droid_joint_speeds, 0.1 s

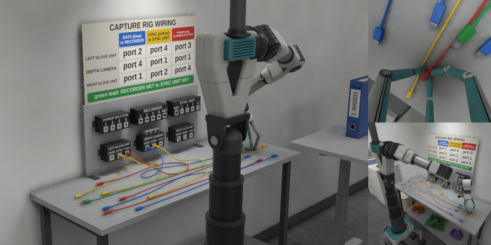R joints 46 71 -83 79 67 -62 12, 409 -673 10, -10 -24 -96, 99 8 -12, 17, tips 0 -17 199, 8 5 196, -15 9 199. Torso joints 486. Base. Camera -1193 1428 843, 68 -69 -26, -71 -70 1

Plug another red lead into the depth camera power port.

[0.00, 0.00, 0.00, 0.00, 0.00, 0.00, 0.00, 0.92, 0.000, 0.023, -0.006, 0.000, 0.000, 0.000, 0.000, 0.000, 0.000, 0.000, 0.000, 0.000, 0.00]
